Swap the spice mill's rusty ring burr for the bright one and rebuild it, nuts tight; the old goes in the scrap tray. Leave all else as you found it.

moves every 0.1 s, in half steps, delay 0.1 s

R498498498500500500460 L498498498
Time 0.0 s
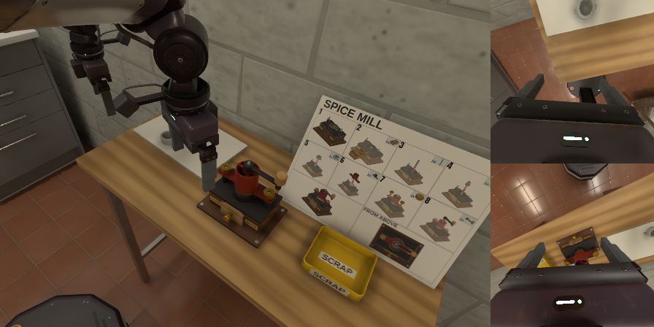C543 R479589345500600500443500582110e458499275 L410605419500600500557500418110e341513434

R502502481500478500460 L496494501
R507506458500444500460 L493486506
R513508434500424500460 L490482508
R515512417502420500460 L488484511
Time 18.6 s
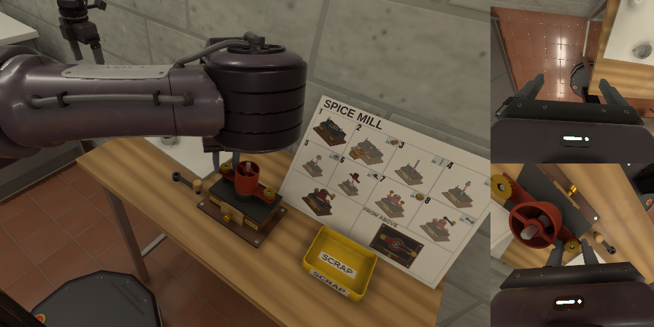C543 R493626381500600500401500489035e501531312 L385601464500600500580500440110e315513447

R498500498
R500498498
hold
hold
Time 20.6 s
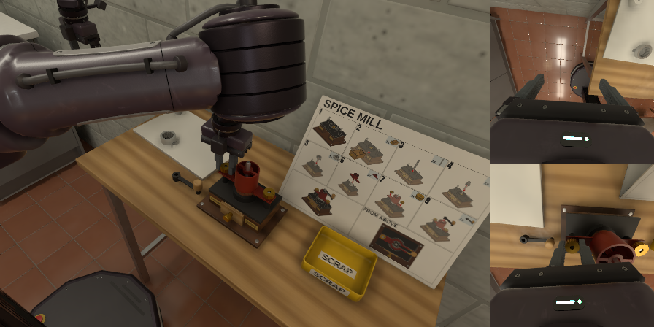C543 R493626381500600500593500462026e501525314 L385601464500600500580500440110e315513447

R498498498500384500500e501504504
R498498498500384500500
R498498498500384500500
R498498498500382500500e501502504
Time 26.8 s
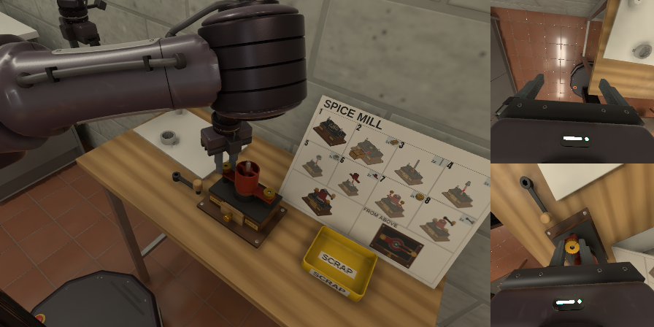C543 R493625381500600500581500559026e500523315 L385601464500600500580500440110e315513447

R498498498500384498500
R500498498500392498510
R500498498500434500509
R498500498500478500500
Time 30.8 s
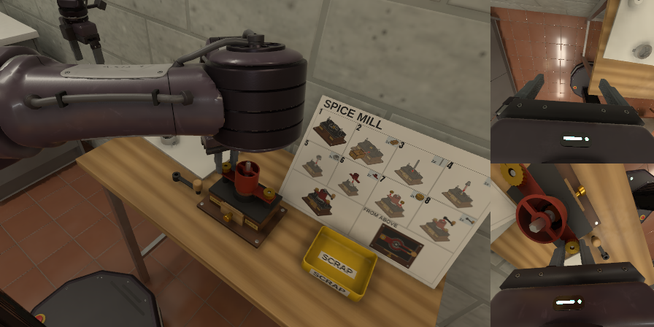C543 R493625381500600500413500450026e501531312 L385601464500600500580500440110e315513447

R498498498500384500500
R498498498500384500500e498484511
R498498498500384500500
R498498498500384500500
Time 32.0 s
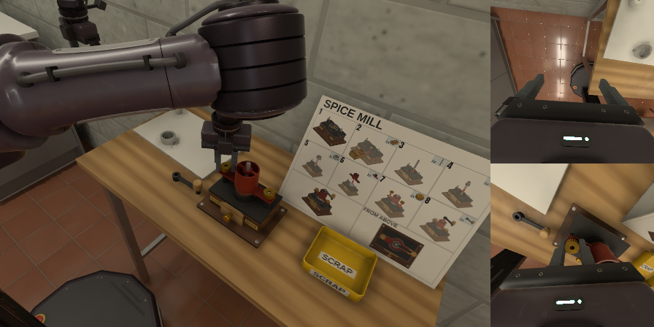C543 R493625381500600500598500518026e500523315 L385601464500600500580500440110e315513447

R499498496500384498500
R499498496500384500500
R500498498500384500500e501500504
R500498498500384498500
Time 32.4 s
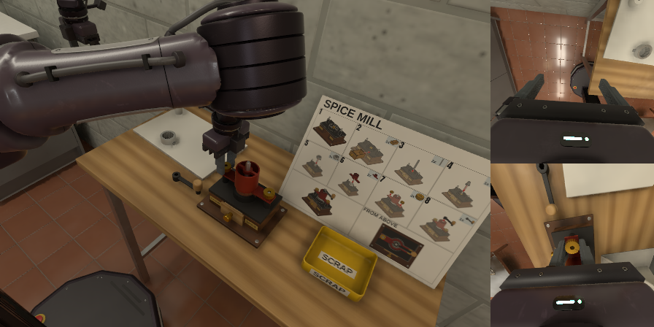C543 R493625381500600500547500588026e500524314 L384601464500600500580500440110e315513447

R500498498500392500510
R500498498500434500509
R500498498500478498500
hold
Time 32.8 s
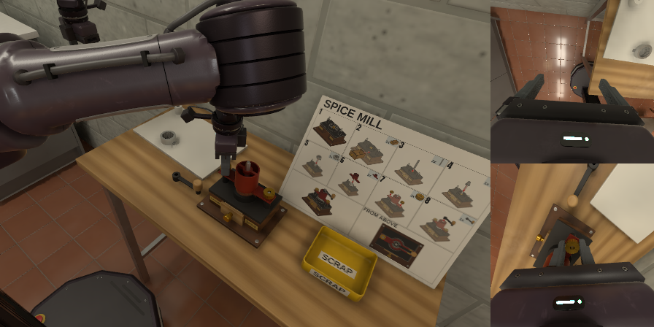C543 R493625381500600500498500600026e500523315 L384601464500600500580500440110e315513447

R500498498502500500500
hold
R498498498500500500500
R498498498
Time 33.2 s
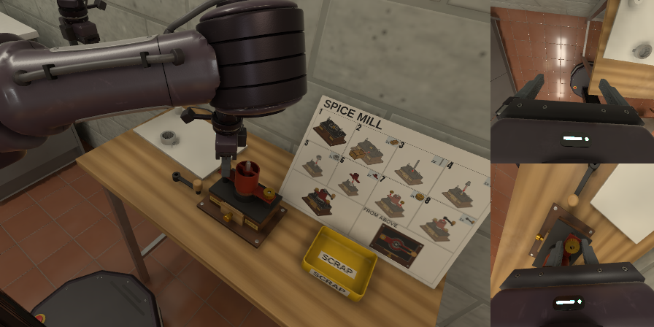C543 R493625381500600501497499600035e500523314 L385601464500600500580500440110e315513447

hold
hold
R500500498500550500500
R499500496500600500500
R499498496500614500500
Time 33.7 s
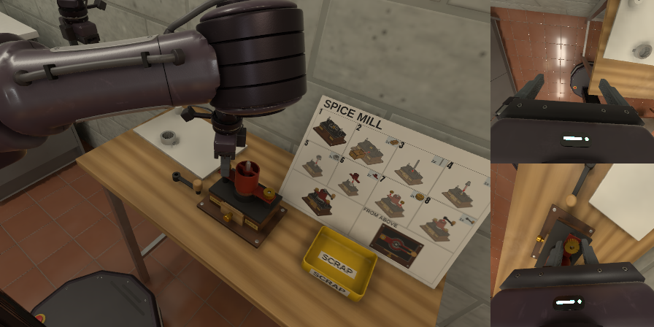C543 R493625381500600500513500599035e500524314 L384601464500600500580500440110e315513447

R500498498500616500500
R498498498500618500500e502510502
R498500498500616500500
R498498500502616500500
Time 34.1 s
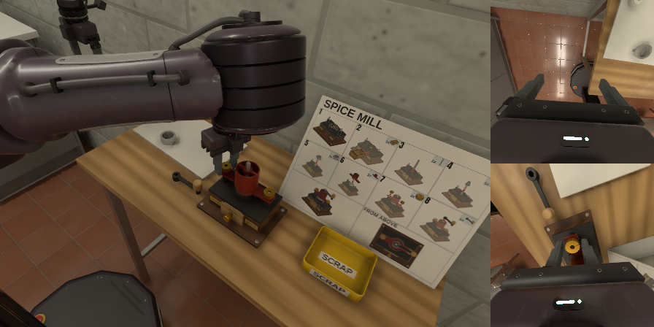C543 R493625381500600500591500542035e501528313 L385601464500600500580500440110e315513447

R500500498500616500500
R499500496500616500500e501510504
R500498498500616500500
R498498498500616500500
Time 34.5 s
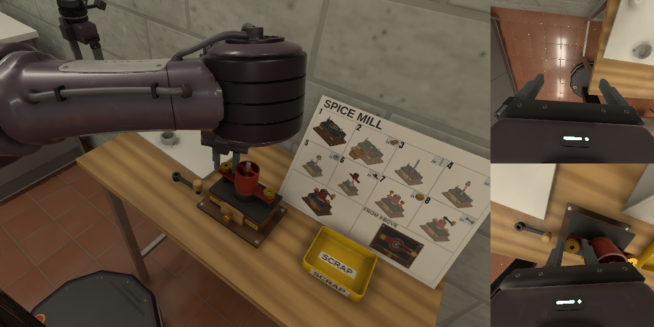C543 R493625381500600500594500466035e501530312 L385601464500600500580500440110e315513447

R498498498500616500500e501508504
R498498498500616500500
R500498498500616500500e499494506
R500500498500616500500
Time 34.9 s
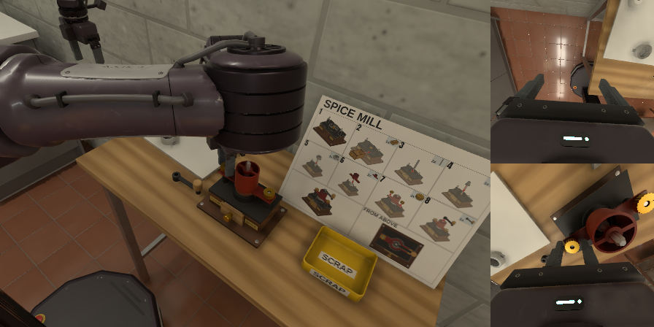C543 R493625381500600500532500405035e502532312 L385601464500600500580500440110e315513447

R498498500500616500500
R498500498500616500500e501500504
R500498498500616500500e499486506
R498498498500616500500
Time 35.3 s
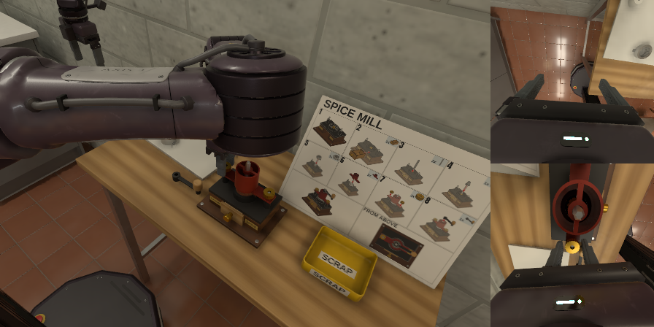C543 R493625381500600500446500416035e501532312 L385601464500600500580500440110e315513447

R498498498500616500500
R498498498500616500500e501498504
R500500498500608500483e500488508
R500498498500568500500
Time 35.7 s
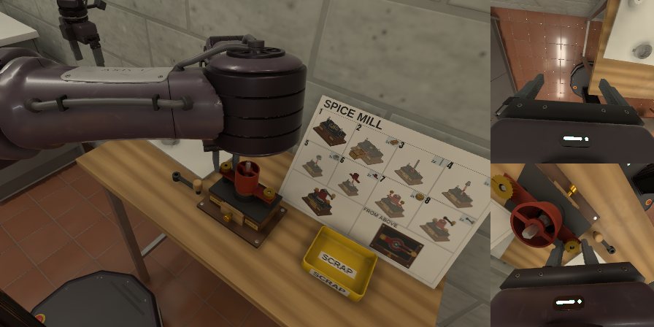C543 R493625381500600500400500500035e501531312 L385601464500600500580500440110e315513447

hold
hold
hold
hold
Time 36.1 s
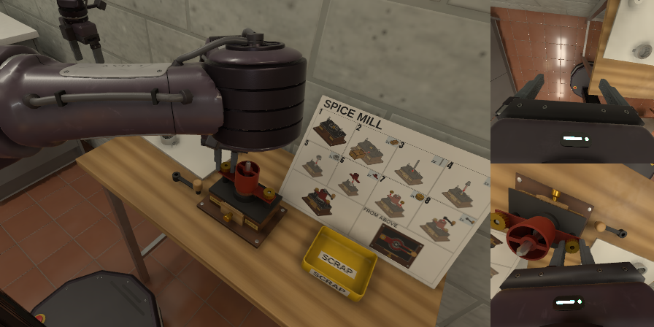C543 R493625381500600500402500519026e501531312 L384601464500600500580500440110e315513447

R498498498500492500500
R498498498500450500490
R498498498500406500500
R498498498500388500500e498484511
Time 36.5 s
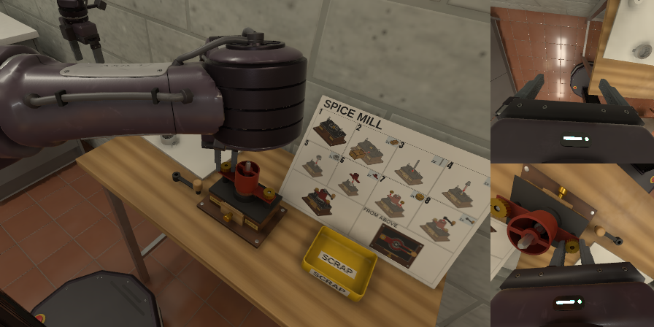C543 R493625381500600500400500492026e501531312 L385601464500600500580500440110e315513447

R498498498500384500500
R498498498500384500500
R498498498500384500500
R498498498500384500500e498484511
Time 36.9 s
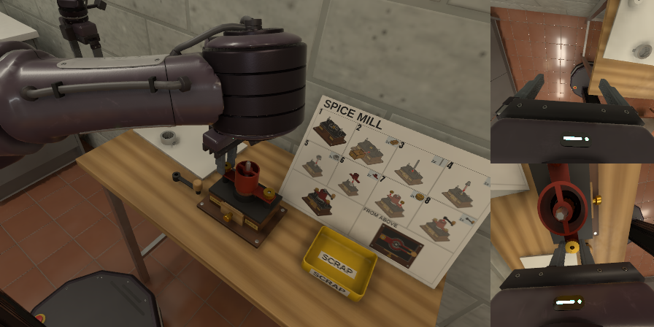C543 R493625381500600500443500418026e501528313 L385601464500600500580500440110e315513447

R498498498500384500500
R498498498500384500500
R498498498500382500500e497484513
R498498498500384500500
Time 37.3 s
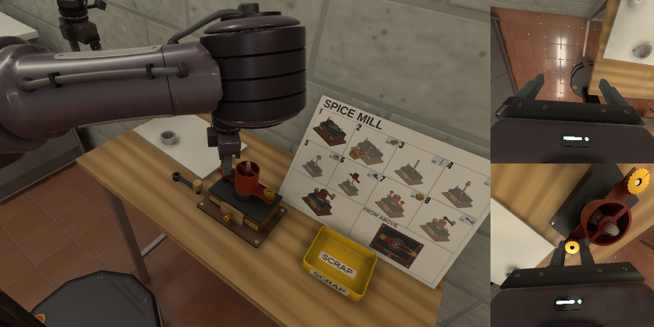C543 R493625381500600500540500408026e500524314 L385601464500600500580500440110e315513447

R498498498500384500500e501502504
R498498498502384500500
R497498497502384500500
R497498497500384500500e500504508
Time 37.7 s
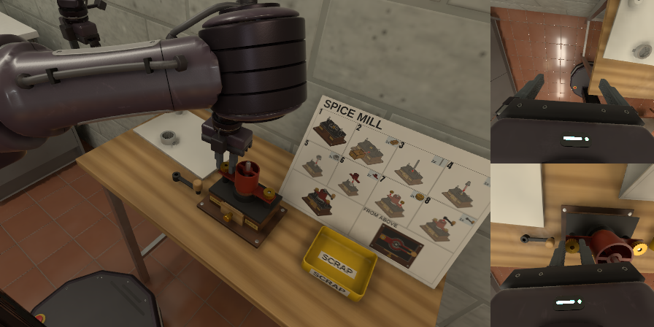C543 R493625381500600500596500473026e500524314 L385601464500600500580500440110e315513447

R497498497500384498500
R498498498500384500500
R498498498500384500500e500500508
R500498498500384500500
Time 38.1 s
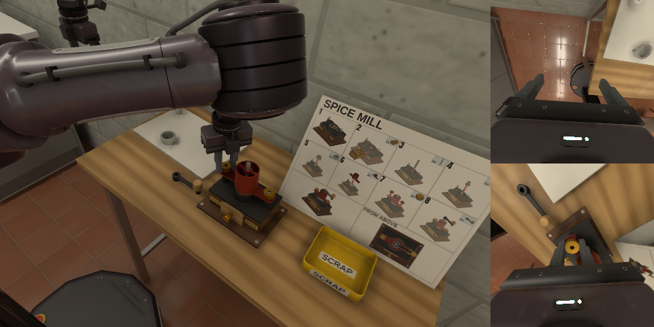C543 R493625381500600500587500549026e500524314 L385601464500600500580500440110e315513447

R500496498500384500500
R500494498500384498500
R500492498500392498500
R500492498500432500500
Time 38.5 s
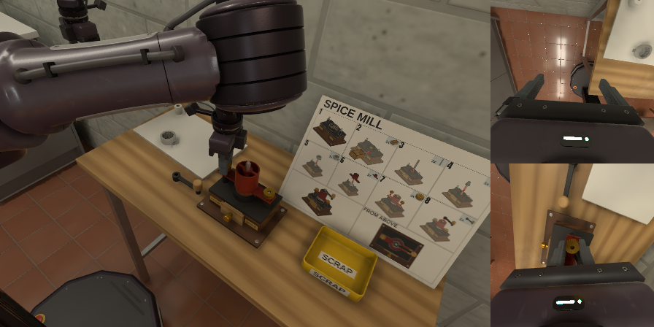C543 R493624381500600500517500599026e500522315 L385601464500600500580500440110e315513447

hold
hold
R498500498500500500500
R498496498500508500500
